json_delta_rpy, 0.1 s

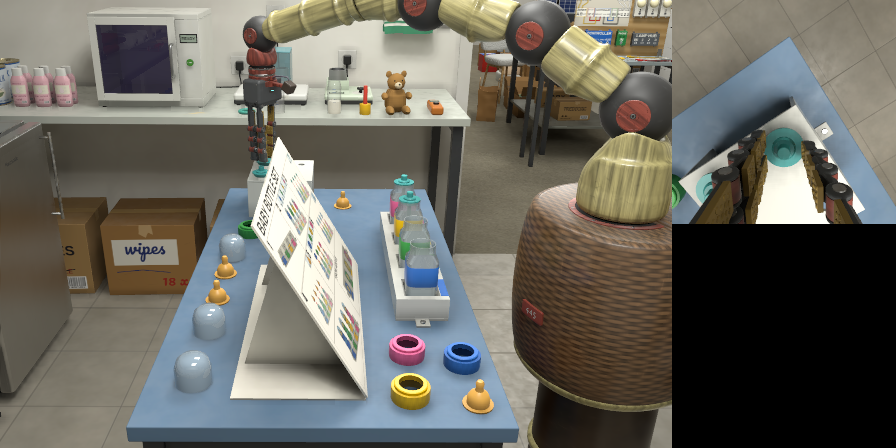R 552 -641 127, 0 0 -100, -78 -63 0, 35. Base. Camera 924 867 578, -32 -86 -39, -94 35 1

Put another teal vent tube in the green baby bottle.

{"arm": {"grip": 0.00}}
